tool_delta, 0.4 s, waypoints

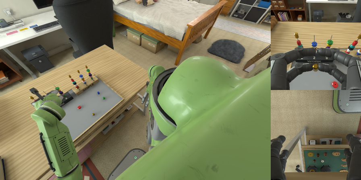R 115 674 429, 0 100 0, -68 0 -73, 126, tips 18 -74 147, 18 74 147, -18 74 147, -18 -74 147. L -455 486 305, -62 51 60, 70 1 72, 3, tips 18 11 129, 18 -8 129, -18 -12 130, -18 12 130. Base. Camera 669, 0 81 59, 100 0 0

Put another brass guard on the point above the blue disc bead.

R500500500 L549495556501500499500t500500501i500499500m500504498r500496498 B500500500
